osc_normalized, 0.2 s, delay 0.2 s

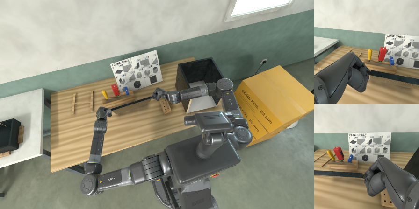R 523 74 1013, 14 61 -78, 98 -17 3, 0, tips 21 44 80, 17 46 124, 6 43 74, -10 40 66, -22 39 60. L 514 392 1014, 41 -49 -77, -85 -52 -12, 0, tips 21 -43 80, 19 -44 123, 6 -43 74, -10 -40 66, -22 -39 60. Base. Camera -126 236 2033, 49 -15 -86, -31 -95 -2

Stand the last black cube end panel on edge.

[0.008, 0.000, 0.008, 0.000, 0.000, 0.000, 1.00, 0.000, 0.000, 0.000, 0.000, 0.000, 0.000, 0.000, 0.000, 0.000, 0.000, 0.000, 0.000, 0.000, 0.000, 0.000, 0.010, 0.002, 0.005, 0.000, 0.000, 0.000, 1.00, 0.000, 0.000, 0.000, -0.001, -0.014, 0.007, 0.000, 0.000, 0.000, 0.000, 0.000, 0.000, 0.000, 0.000, 0.000, 0.000, 0.000, 0.000]
